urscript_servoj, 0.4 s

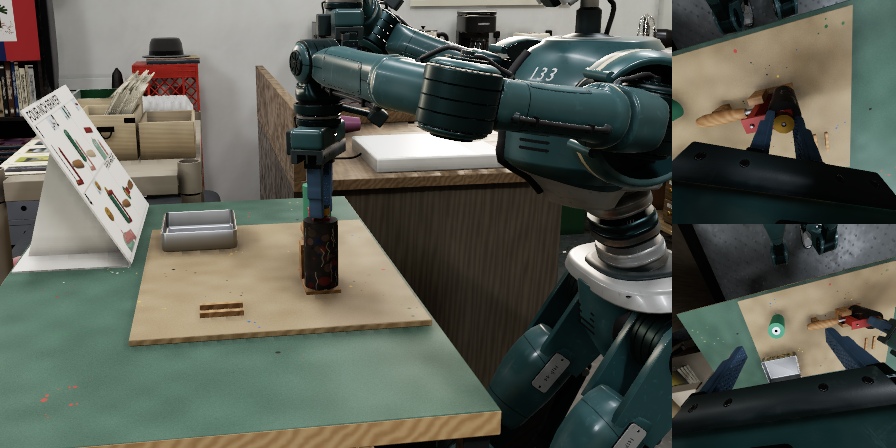R joints 111 41 -72 104 -65 115 -108, 381 -168 291, 0 0 -100, 0 100 0, 110. L joints 100 25 -90 95 -80 94 -136, 455 69 136, -1 0 -100, 44 90 -1, 27. Torso joints 355. Base. Camera 606 1238 427, -14 -96 -26, -99 15 -1
servoj([1.9348, 0.7082, -1.2610, 1.8141, -1.1324, 2.0100, -1.8919]) # right
rq_move(0) # right
servoj([1.7436, 0.4393, -1.5632, 1.6494, -1.3982, 1.6405, -2.3764]) # left
rq_move(193) # left
set_torso([0.355])
set_base([0.000, 0.000, 0.0000])

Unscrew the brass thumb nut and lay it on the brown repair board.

servoj([1.9360, 0.7070, -1.2607, 1.8120, -1.1317, 2.0113, -1.8920]) # right
servoj([1.7765, 0.4424, -1.6034, 1.6525, -1.3713, 1.6076, -1.8971]) # left
rq_move(219) # left
